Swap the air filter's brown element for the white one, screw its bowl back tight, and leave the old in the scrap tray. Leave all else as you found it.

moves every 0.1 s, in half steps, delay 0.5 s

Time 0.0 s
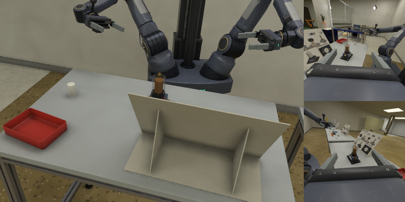C535 R464606540574507433436477427110e470584637 L598601511401507491491501600110e642559583

hold
B499496496
B495485487
R499500501 B489470475
B484457465
L492496506 B481449457
B480446454
B481447455
B483452460
B487463469
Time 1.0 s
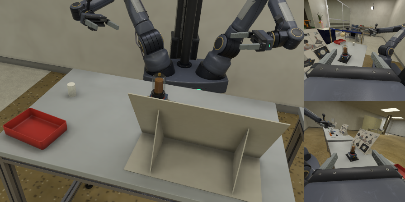C535 R453606547570507429432477430110e466584642 L585602511400507496496501600110e635559582

B492478481
hold
hold
hold
hold
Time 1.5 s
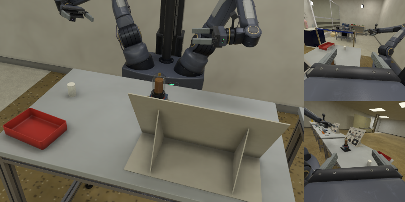C535 R419607575558507419422477442110e447584667 L544601520401508511511501599110e605559581

hold
hold
hold
R512502484503502500500 L488508486497502486500
R525506468507504501500 L475514471491506472500
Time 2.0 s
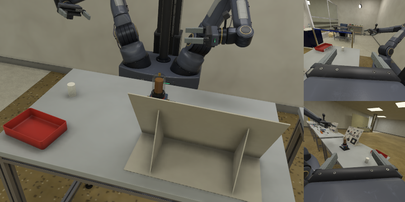C535 R416606579557507418421477443110e443584673 L540601521401507513513501599110e599559582

R535510451511506503500 L466518460489508465500
R542510441514508502500 L469518460489506465500
R549512434516508501500 L469518460488506464500
R552514431517508502500 L469518460488506464500
R552514428517510502500 L469520460489506462500
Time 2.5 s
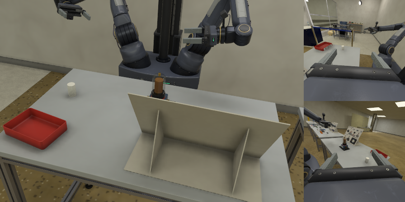C535 R417607577556508417420478444110e444583672 L537602520402514514515502599110e599559581

R552512431517510502500 L471522461489506462500
R553512429517510502500 L471522461489506462500
R553512429517510502500 L471524461488508464500
R553514429517510502500 L471524461488508464500
R552512431516510504500 L473526461488506464500
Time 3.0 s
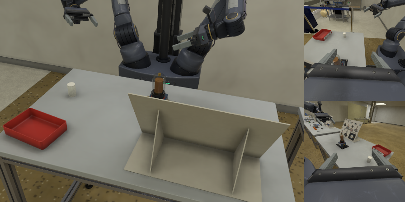C535 R428610561550520416417484447110e448575666 L529607509413546517523506597110e597560573

R553512429516510504500 L475528463489506462500
R553512429517510502500 L476532464489506462500
R553512429516510501500 L479536467488508464500
R552510431516508501500 L482540469488508464500
R553510432516508504500 L487544474488506464500
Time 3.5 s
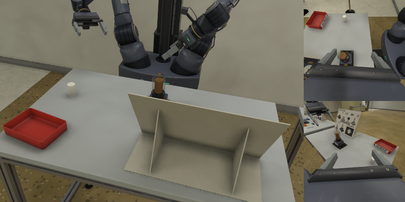C535 R442614542542535416413490452110e450569658 L521613499434574516532507595110e591562562

R552510431516510504500 L489548479486506462500
R553510432514510502500 L498552487486508462500
R552508433516510501500 L504552493488508464500
R550508435514508502500 L508558497491506466500
R545508441513508501500 L507558498491506472500
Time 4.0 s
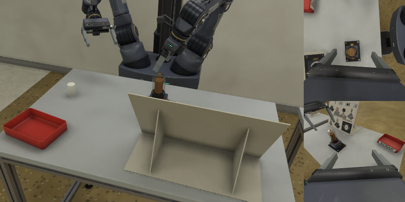C535 R455618523535548420409495458110e447563644 L515623489463592511540505592110e578565551

R538506454510508501500 L507558501495504482500
R529504467507506501500 L503550503
R515500484504504501500 L503530503
R504500496
R500498503500500500500 L500498503
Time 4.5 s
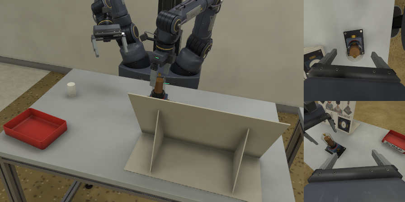C535 R467621505527560425406499465110e444558624 L515638486495600502546501589110e566567547

hold
L501500501
hold
hold
R502498504
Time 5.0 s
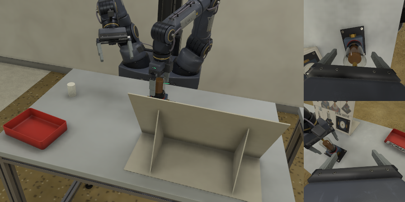C535 R472622498524564427405500468110e442559613 L515646486500600501548499588110e562568545

L502498504
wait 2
L501498501
hold
L501498501499524501460
L500496503499568501460
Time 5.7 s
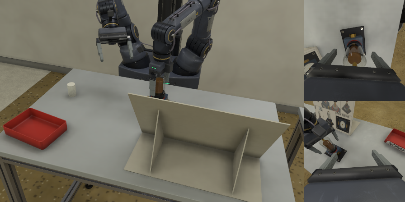C535 R472622498524564427405500468110e442559614 L515646486500600501548499588110e562568546

L500496503499600499460
L497496503500612500500
L497496503500612500500
L499496501500614500471
L500496503500612500500
L500498503500612500500
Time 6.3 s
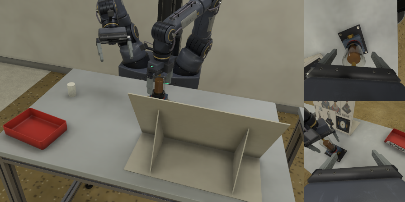C535 R472622498524564427405500468110e442559614 L515646486500600500573500569110e564568545

L500500503500612500500e521514481
L501500501500614500500
L501500501500612500500
L501498501500614500500
L500498503500614500500
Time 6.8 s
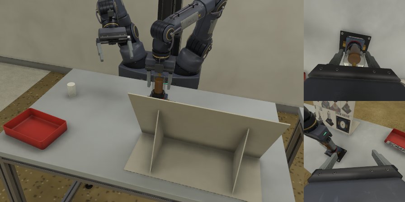C535 R472622498524564427405500468110e442559614 L515645486500600500597500474065e568570542

L501498501500612500500
L501500501500612500500
L501500501500614500500
L500498503500612500500e516520483
L500498503499614501500
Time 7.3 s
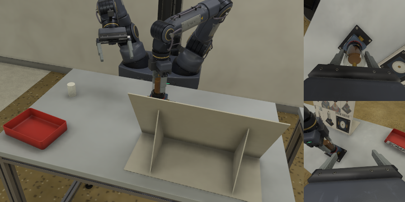C535 R472622498524564427405500468110e442558614 L515645486500600500528500404065e573574538

L501498501499612501500
L501500501500614500500
L500500503500592500500
L501498501500546500500
L501498501
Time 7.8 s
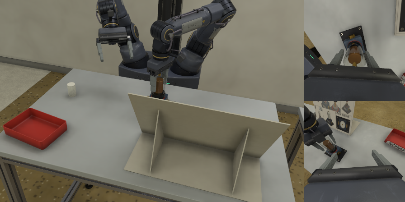C535 R472622498524564427405500468110e442558614 L515645487500600500433500426065e576578534

hold
L500500503500498500460
L501498501500498500460
L501498501500500500460
L501498501499500501460
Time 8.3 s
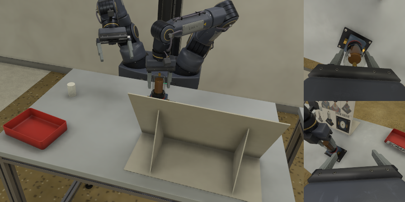C535 R472622498524564427405500468110e442558614 L515645486500600500401500489065e579581531

L501498501499500499490
L501498501499500499490
L501498501500476500490
L501498501500432500500
L501498501500398500500
L501498501500386500500e489486512
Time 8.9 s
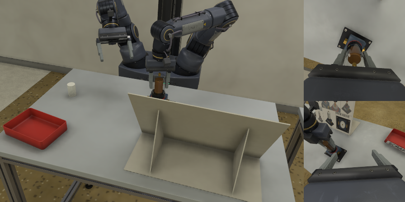C535 R472622498524564427405500468110e442558614 L515645486500600500401500488053e579581531

L501498501499388499500
L501496501499388499500
L501496501500386500500
L503496503500386500500
L503496503500386500500
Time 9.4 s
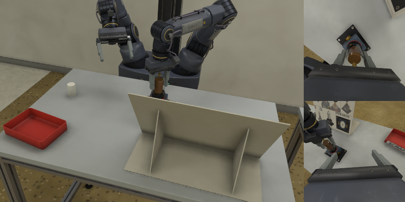C535 R472622499524564427405500468110e442558614 L515645486500600500420500440053e578579533

L503496503500386500500
L503496503500388500500
L503496503500386500500e485492510
L503496503500388500500
R503498503 L503496503500386500500
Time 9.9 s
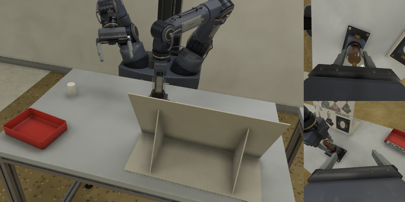C535 R472622498524564427405500468110e442558614 L515645486499600500509500400053e574575536

L503496503500386500500
L503496503500386500500
L503496503500386500500
L502496504500388500500
L502496504500386500500
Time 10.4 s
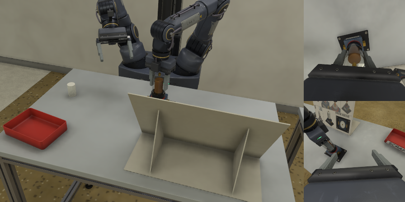C535 R472622498524564427405500468110e442559614 L515645486500600499590500456053e570572540

L502496504500386500500
L500496503500386500500
L501496501500386500500e485496508
L501496501500388500500
L501496501499386501500
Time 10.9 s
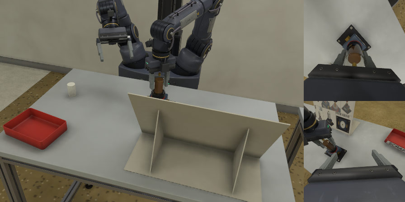C535 R472622499524564427405500468110e442559614 L515645486500600499585500553053e565569544

L501496501499412501500
L501496501499456501500
hold
hold
L501496501499500501514
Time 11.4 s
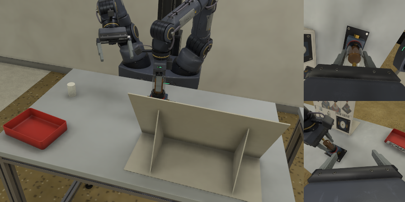C535 R472622499524564427405500468110e442558614 L515645486500600500497500600053e560567547

L501496501500500500513
hold
hold
hold
hold
L500500503500508500500
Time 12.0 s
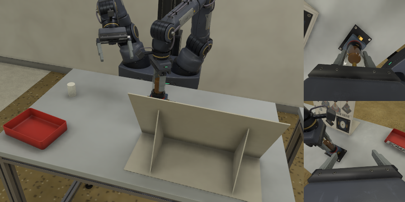C535 R472622499524564427405500468110e442559614 L515645486500600500468500595053e558567549

L500500503500546500500
L503500503500586500500
L503500503500608500500
L501500501500612500500
L501500501500612500500
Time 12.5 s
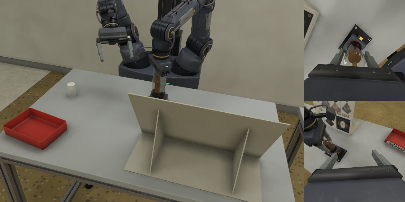C535 R472622499524564427405500468110e442558614 L515644486500600500469500595066e558567549

L501498501500614500500
L501498501500614500500
L501498501500612500500
L501500501500614500500
L500500503500612500500
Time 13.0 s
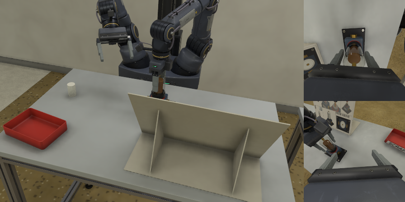C535 R472622499524564427405500468110e442559614 L515645486500600500547500588066e562568546

L500498503500612500500e522514480
L501498501500614500500
L501500501500614500500
L500500503501612499500
L500498503501614499500
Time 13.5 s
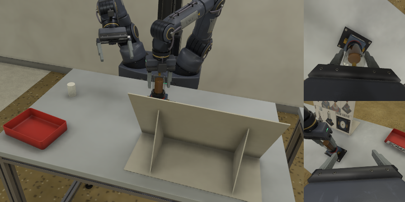C535 R472622499524564427405500468110e442559614 L515645486500600499600500505066e567570543

L501498501500614500500
L501498501499614501500
L501500501500612500500
L501500501500614500500
L500498503500612500500
